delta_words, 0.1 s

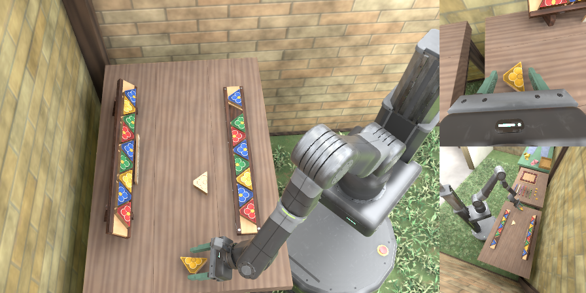R -78 1230 396, -82 58 4, 5 0 100, 68. Base. Camera 1264, 0 84 54, 100 0 0

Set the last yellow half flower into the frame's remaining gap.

R left 2 down 10 B500500500
